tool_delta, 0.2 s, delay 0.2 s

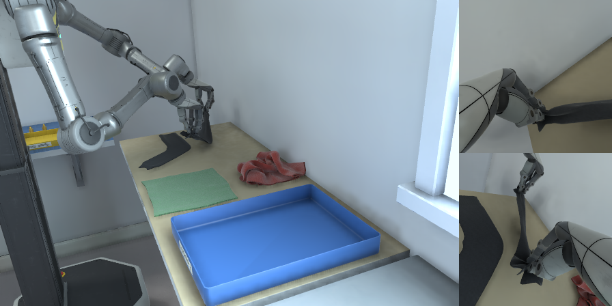R -173 463 1431, 2 100 2, 61 -3 79, 0, tips 17 42 135, 24 55 136, 5 52 136, -11 51 132. L -132 464 1723, 3 100 1, -94 3 -33, 0, tips 17 -40 136, 26 -51 135, 6 -52 135, -11 -51 132. Base. Camera 571, -2 37 93, 100 6 0

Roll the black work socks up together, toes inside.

R526447508499501490500t504529487i497483492m500491495r500500500 L503575508498499491500t504467485i494515493m500507496r500500500 B500500500
